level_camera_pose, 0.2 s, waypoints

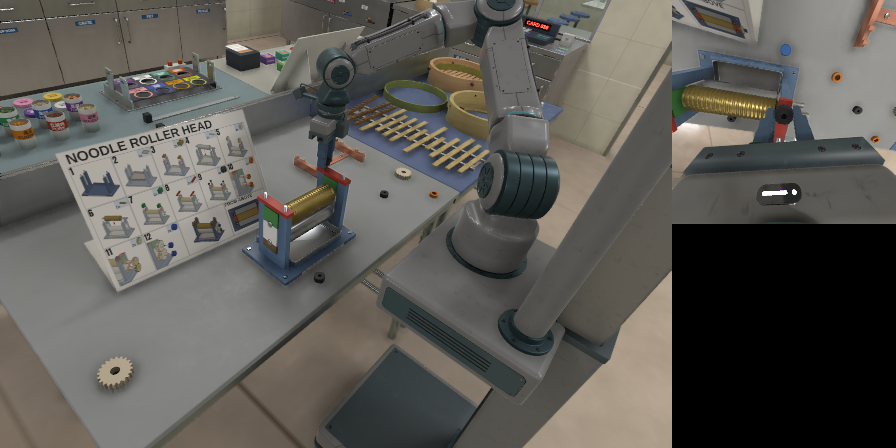R 36 516 882, 1 100 0, 44 0 90, 25. Base. Camera 717, 8 63 77, 99 -12 0
R509629470501600500544500590025 B500500500

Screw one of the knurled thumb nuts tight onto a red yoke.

R509629470500600500544500590000
